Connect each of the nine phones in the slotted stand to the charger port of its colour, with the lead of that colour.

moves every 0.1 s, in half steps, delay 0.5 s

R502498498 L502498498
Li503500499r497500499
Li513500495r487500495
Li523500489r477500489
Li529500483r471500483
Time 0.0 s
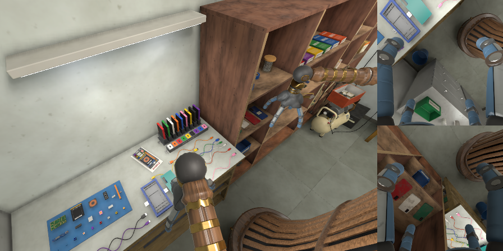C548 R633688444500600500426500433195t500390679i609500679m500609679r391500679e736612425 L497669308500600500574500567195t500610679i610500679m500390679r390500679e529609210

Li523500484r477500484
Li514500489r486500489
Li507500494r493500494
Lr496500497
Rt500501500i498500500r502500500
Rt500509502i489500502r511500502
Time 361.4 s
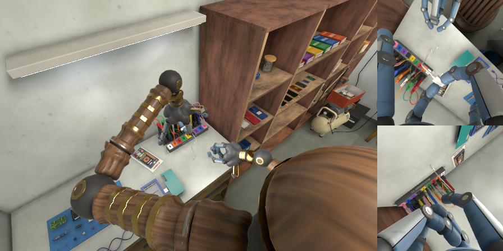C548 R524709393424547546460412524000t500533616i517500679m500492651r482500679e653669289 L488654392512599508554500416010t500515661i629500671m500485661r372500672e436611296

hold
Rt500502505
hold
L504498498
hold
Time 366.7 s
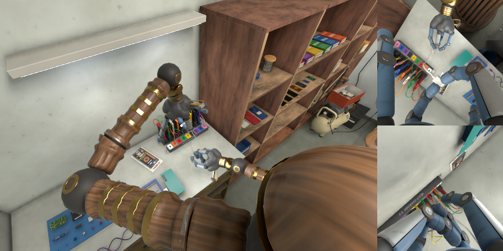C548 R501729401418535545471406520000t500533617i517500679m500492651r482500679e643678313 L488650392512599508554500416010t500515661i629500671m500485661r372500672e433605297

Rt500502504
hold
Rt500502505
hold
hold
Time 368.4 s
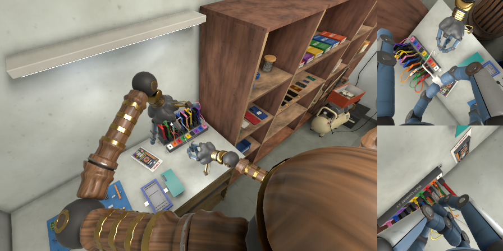C548 R494719409428543555467410528000t500533617i509500675m500492651r490500676e631678311 L475647393525593527564505423010t500515661i629500671m500485661r372500672e432614281

R464454546496512494500 L458538498525484481500e552574446
R462454548496510494500 L464552496525484481500e564578451
R460454550496508494500 L468562495525484481500e576582459
R460456552496506496500 L470570495525482481500e584582468
R461468558496506498500 L474572499523484481500
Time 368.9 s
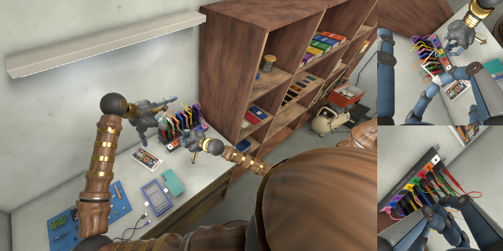C548 R486708420443552564465415539000t500533617i509500675m500492651r490500676e621680333 L461646395535580549575508434010t500515661i629500671m500485661r372500672e438629264

R461480562498504498500 L478570503523486481500
R463496566498504498500 L482564507521486483500
R467510569 L485558511519486485500
R473520565 L491546514515488489500e542526512
R477526557 L495536516510490490500
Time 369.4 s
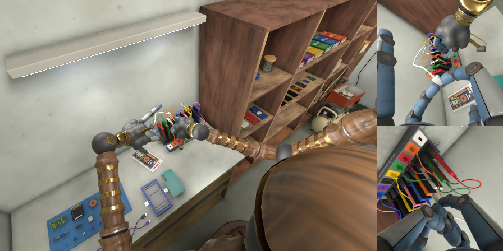C548 R473695436453557568465418545000t500533617i509500675m500492651r490500676e608674363 L449662395539555574586506450010t500515661i629500671m500485661r372500672e458651251

R484524543 L497524512508494492500
R493516530 L500516506506496496500
R499508514 L502508502
L504500500500498500500
R504500498
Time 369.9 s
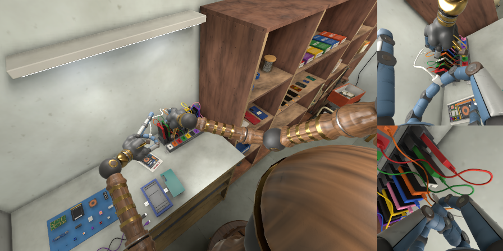C548 R463697454456558569465419547000t500533617i509500675m500492651r490500676e596664379 L444677398536535586592501461010t500515661i629500671m500485661r372500672e476664252

hold
hold
hold
L504498500
hold
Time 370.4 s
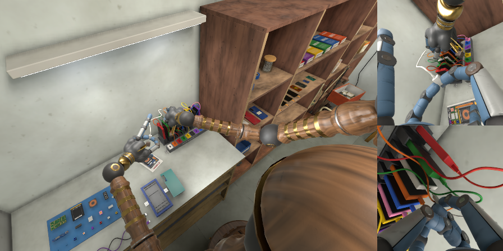C548 R461700460456558568465419547000t500533616i509500675m500492651r490500676e593661383 L443681400535531588593499463010t500515661i629500671m500485661r372500672e480667253

hold
R504508498496500498500
R504516498494500498500e489488514
R502516500e491490514 L504498500
R504512500498500500500
R504510498498500500500
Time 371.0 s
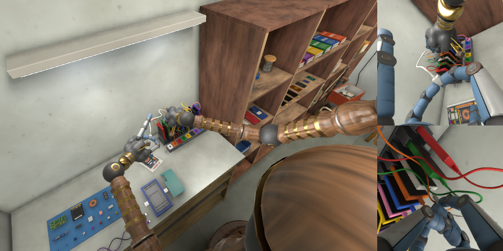C548 R461701460456558568465419547000t500533617i509500675m500492651r490500676e593661383 L443681400535531588593499464010t500515661i629500671m500485661r372500672e480667253

R504510498
R504512498
R504512498
R504512498
hold
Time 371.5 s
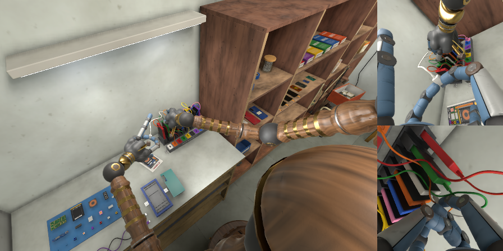C548 R461705460457561566464421549000t500533617i509500675m500492651r490500676e592660384 L443681400535531588593499464010t500515661i629500671m500485661r372500672e480667253

hold
hold
R506512500
R506518498
R506522498
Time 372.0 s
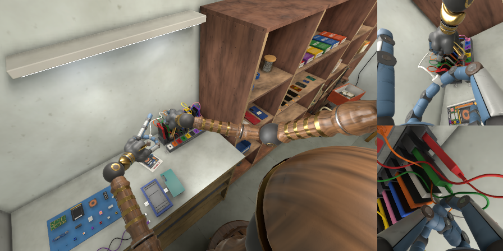C548 R461706459456561566464421549000t500533617i509503675m500492651r490504676e592660384 L443681400535531588593500464010t500515661i629500671m500485661r372500672e480667254

R506522498
R506520498
Rt500502504
R504510500t500502505
R502502500i481492487r520492486
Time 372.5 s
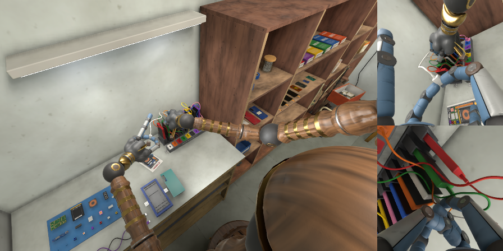C548 R461707459456561566464421549000t500533617i508504675m500492651r490504676e592660384 L443681400535531588593500464010t500515661i629500671m500485661r372500672e480667254

R502494502
R502490502i481494487r521494486
R504494500i481497487r521497486
hold
hold
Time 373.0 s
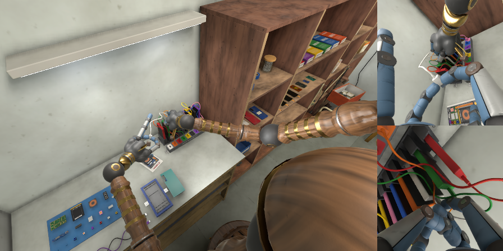C548 R461708459456560567464420549000t500533617i508506675m500492651r490506676e592661383 L443681400535531588593500464010t500515661i629500671m500485661r372500672e480667254

R504498498
Ri491500495r512499492
Ri511500501r489500501
hold
Ri511500501r489500501
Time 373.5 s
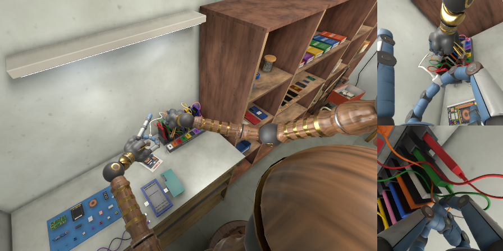C548 R461707460457561566464421549000t500533617i508501675m500492651r490501676e592660384 L443681400535531588593499464010t500515661i629500671m500485661r372500672e480667253

Ri509500502r493499501
Ri502499503r500499501
Ri497499502r503499501
Ri490498500r504500501
Rt500502504i490499499
Ri498500500
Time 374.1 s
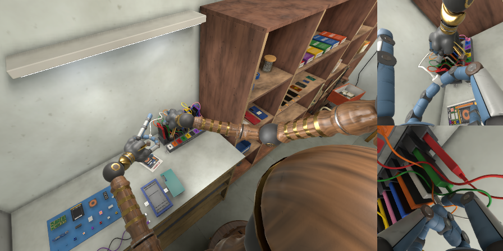C548 R461707460457561566464421550000t500533616i517501675m500492651r481501676e592660384 L443681400535531588593499464010t500515661i629500671m500485661r372500672e480667253

Rt500502505i503501501r501500500
Ri505501501
Rr500499501
hold
hold
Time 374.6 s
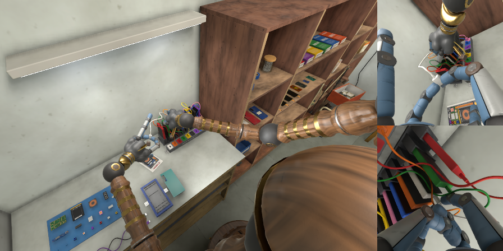C548 R461707460457561566464421550000t500533617i513499678m500492651r482501678e592660384 L443681400535531588593499464010t500515661i629500671m500485661r372500672e480667253

R511488488
R519476475
R528462459500498502500t500502504
R534454447498494504500 L506496498
R537454438496486510500t500502505 L514500505
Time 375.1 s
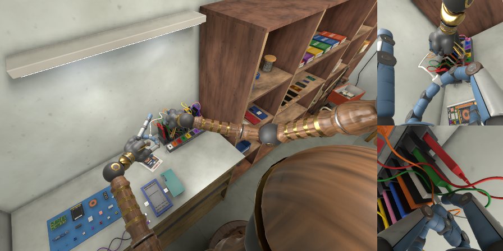C548 R461707460457561566464421549000t500533616i516500678m500492651r482500679e592660384 L443681400535531588593500464010t500515661i629500671m500485661r372500672e480667253

R539456432493478516500 L523506513498502500500
R539456430491474520500e567538441 L537512524496504500500
R537456430489472522500e563534435 L547518532496504500500
R537456430489470522500e553530424 L558522541496504500500
R537456428491470522500e542526416 L562524545496504502500
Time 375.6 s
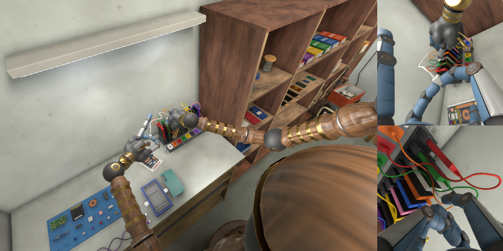C548 R466699451454561564464421549000t500533617i517500678m500492651r482500679e599666378 L443680400535531588593499463010t500515661i629500671m500485661r372500672e480667253

R537456428491470524500 L560522541494506502500
R535456430489470524500t500502504 L553518534
R529464443491476518500 L537514524496502500500e491494518
R520474459495482512500t500502505 L527510515
R511486478498490508500 L514502509
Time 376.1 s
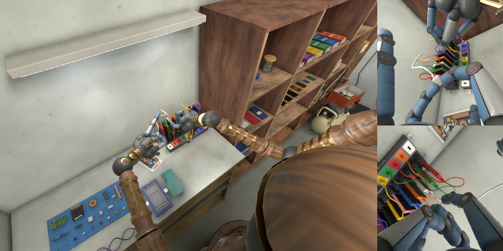C548 R475687432431556545466419548000t500533617i517500678m500492651r482500679e616676359 L453685408538533586592498460010t500515661i629500671m500485661r372500672e481667258

L506500502500502500500
hold
hold
R488506501496502500500
R472512505494504498500
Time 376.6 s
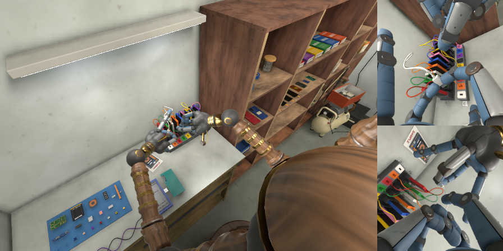C548 R483677415414545523469417546000t500533617i517500678m500492651r482500679e622680338 L465690416541537584590497457010t500515661i629500671m500485661r372500672e480667263

R458518508494504498500t500502504
R453522512496504500500
R457522512498504500500t500502505
R466520508
R474514505
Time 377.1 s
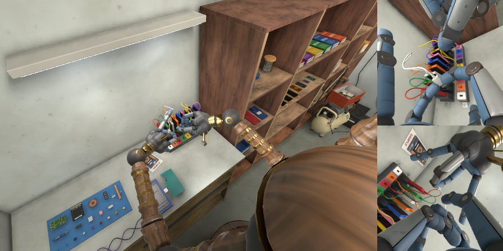C548 R482677414413545522470418548000t500533617i517500678m500492651r482500679e622680339 L466690417542537583590496457010t500515661i629500671m500485661r372500672e480667263

R484508503
R494504502
hold
hold
R504498500t500502504
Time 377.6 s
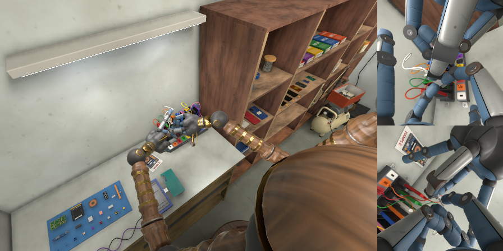C548 R469683417415547523470420552000t500533617i517500678m500492651r482500679e619677353 L466690417542537583590496457010t500515661i629500671m500485661r372500672e480667263

hold
Rt500502505
Ri482500491r518500491
hold
Ri483500491r518500491
Ri482499489r518500489
Ri481499488
hold
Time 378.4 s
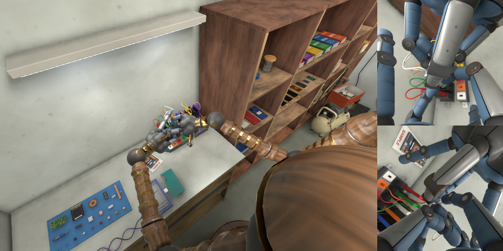C548 R467684418415547523470420551000t500533617i517500678m500492651r482500679e618677356 L466690417542537583590496457010t500515661i629500671m500485661r372500672e480667263

Rt500502504
hold
Rt500502505
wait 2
Lt500493495m500511492
Lt500501500m500501500
Lm500499500
Lt500502500m500498500
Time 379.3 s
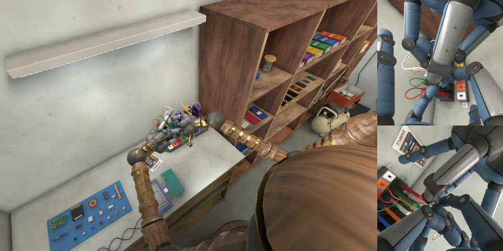C548 R467684418415547523470420551000t500533616i510500676m500492651r490500676e618677356 L466690417542537583590496457010t500515661i629500671m500485661r372500672e480667263

Lt500502499m500498499
Lt500502499m500497499
Lt500507500i507500495m500493500r493500495
Lt500506501m500493501
Li513500490r486500490
Lt500502501m500497501r489500491
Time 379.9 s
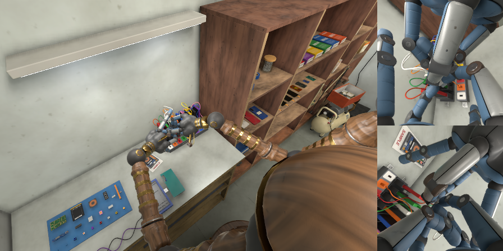C548 R467684418415547523470420551000t500533617i510500676m500492651r490500676e618677356 L466690417542537583590496457014t500517662i629500671m500484662r372500672e480667263

Li509500492r493500494
Lm500499501r493500494
Li504500496
Li503500497
L500494494i503500497r498500498
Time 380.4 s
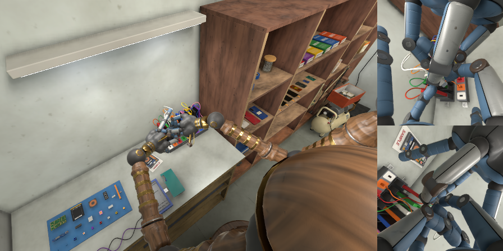C548 R467685417415547523470420551000t500533616i510500676m500492651r490500676e618677356 L466690417542537583590496457028t500524662i638500664m500476662r364500666e480667263

L495486484
L489478469i503500497
L482472457500502502500i507500494
L478474453504510508500i507500494
L474484453509522518500e461478484
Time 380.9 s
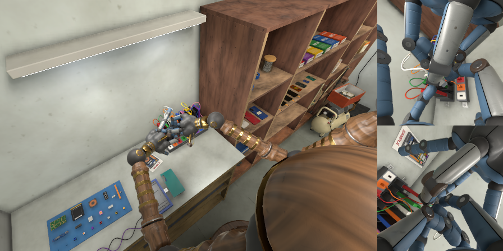C548 R467685418415547523470420551000t500533617i510500676m500492651r490500676e618677356 L466690417542537583590496457030t500525663i641500662m500475663r355500658e480667263

R502508498502502500500 L472496457513536531500
R498522498506508496500 L468506461516546541500
R496542496510514492500 L468510463520554545500
R496558496514522491500 L468512463522556547500
R496568494517526489500 L470512461520556547500
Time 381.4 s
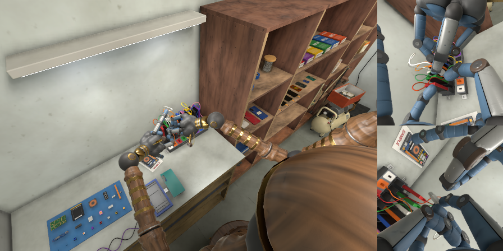C548 R467684417415547523470420551000t500533617i510500676m500492651r490500676e618677356 L461685407544537582588502452030t500525663i644500659m500475663r354500658e480667258

R496572492517528487500 L472510461520554547500e435444523
R496572494519528487500 L472510461520554549500
R494572494519528487500 L472510461520554549500
R494572498519526487500 L472510463520554547500
R492570504517524489500e450482540 L472512463520554547500
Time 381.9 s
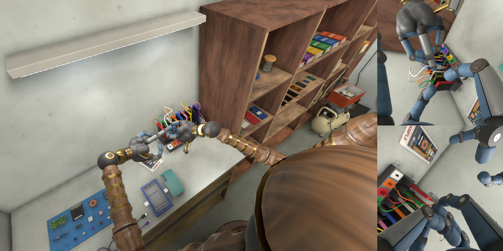C548 R465696417421549538471417548000t500533617i510500676m500492651r490500676e617677352 L452688395561545565549542424030t500525663i646500658m500475663r354500657e464656259

R491566518512520493500e446478548 L474512461520554549500
R490560540508514494500 L474510461518554549500
R492550548504506496500 L474510461518554549500e472466489
R496536544 L474510461520554549500e477470479
R501522530 L474510457520554547500e483478471
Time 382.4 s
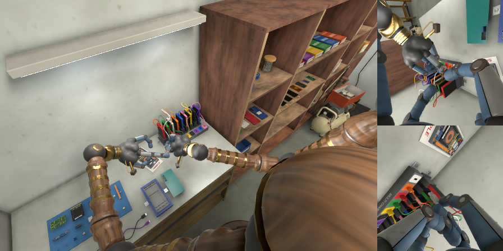C548 R463716417440549563472413540000t500533617i510500676m500492651r490500676e610676353 L443692384564564543483566427030t500525663i646500658m500475663r354500657e451644262

L476510457520554547500e490484465
L474510459520554549500e494488458
L476512457520554547500e498490450
L476512457520554547500e503492442
R502498500 L474512459522554547500e507494436
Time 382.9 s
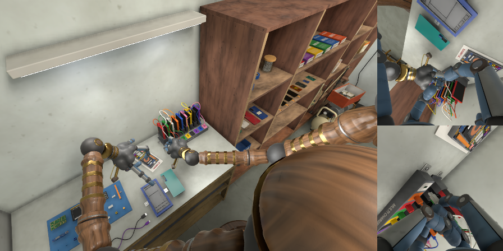C548 R460730428447546571472411537000t500533617i510500676m500492651r490500676e599671363 L434696372547584527424554464030t500525663i646500658m500475663r354500657e444636258

L474514459522552547500
L474514457520552547500
L476512457520552547500
L474512457522552547500
L478512461520548541500
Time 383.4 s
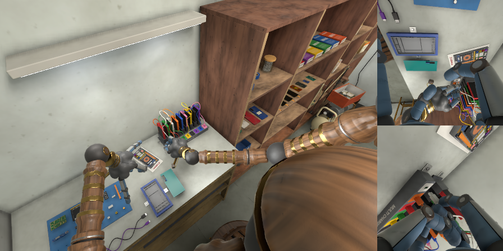C548 R460731428447547571472412538000t500533617i510500676m500492651r490500676e598671364 L425700361519594528403514519030t500525663i646500658m500475663r354500657e443633243

L483510469515536533500e514484447
L491506482509522520500e497474470
hold
hold
hold
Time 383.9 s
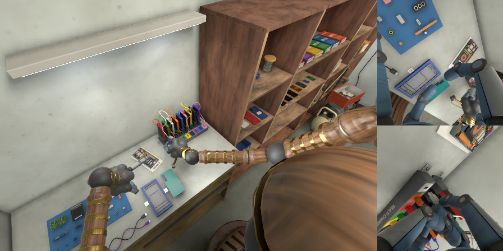C548 R460731428447547570472412538000t500533616i510500676m500492651r490500676e598671364 L416704349495590543429467562030t500525663i646500658m500475663r354500657e450633222

hold
hold
hold
R504498498 L502496496
hold
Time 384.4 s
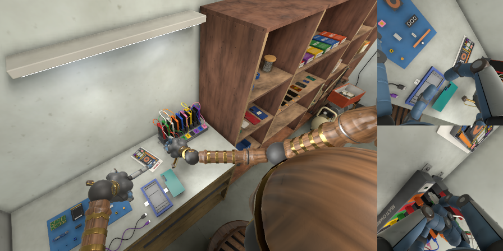C548 R460731429447547570472412538000t500533617i510500676m500492651r490500676e598671364 L414706347490587549443455569030t500525663i646500658m500475663r354500657e451629213

hold
hold
hold
hold
R504508500502508504500
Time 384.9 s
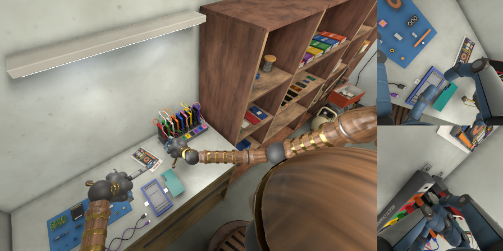C548 R460731428447547570472412538000t500533616i510500676m500492651r490500676e598671364 L414705346490587549443455569030t500525663i646500658m500475663r354500657e452629213

R502518500504514508500
R502518500502510506500
R502512500
R504510500
R506510498
R506510498
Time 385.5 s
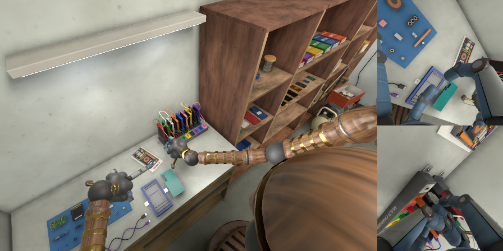C548 R460732429448546572474411538000t500533617i510500676m500492651r490500676e597670364 L414705346490587549443455569030t500525663i646500658m500475663r354500657e452629213

R504512498
R504510498
hold
hold
hold
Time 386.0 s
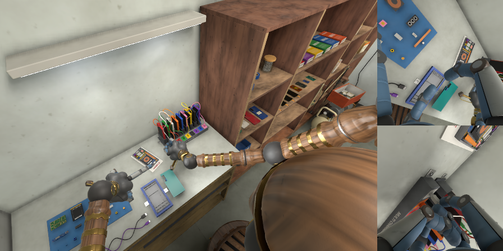C548 R460736429450544575478410538000t500533617i510502676m500492651r490502676e594669364 L414705346490587549443455569030t500525663i646500658m500475663r354500657e452629213

R506512498
R506518498
R506520498
R506522496
hold
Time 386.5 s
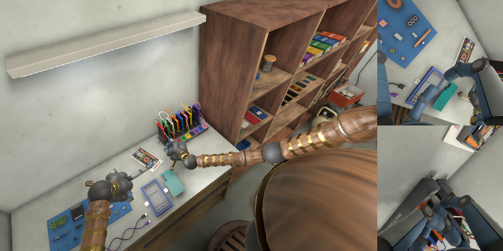C548 R460736429450544575478410538000t500533617i510504676m500492651r490503676e593669364 L414705346490587549443455569030t500525663i646500658m500475663r354500657e452629213

hold
R504504500t500502504
R504498500t500502505
R504492500
R504490500i481495488r518496489
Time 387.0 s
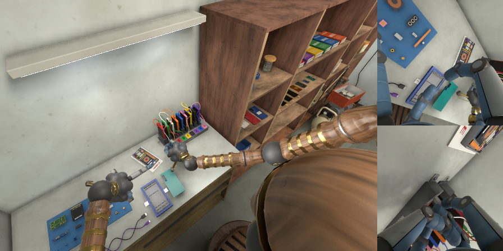C548 R461739428450543575478410538000t500533617i510507676m500492651r490507676e592669364 L414705346490587549443455569030t500525663i646500658m500475663r354500657e452629213

R504492500
Ri480499487r518500488
hold
hold
Rt500502504i501500498r496500499
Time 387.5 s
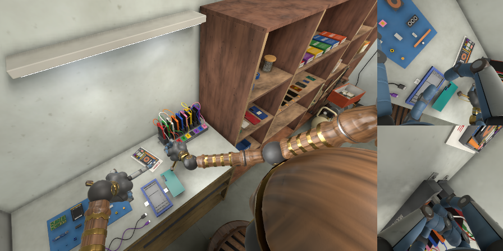C548 R460737429450544575478410538000t500533616i510503676m500492651r490503676e593669364 L414706346490587549443455569030t500525663i646500658m500475663r354500657e452629213

Ri511500501r489500501
Rt500502505
Ri511500500r489500500
Ri503499501r498499501
Ri498499501r502499502
Rr510498500
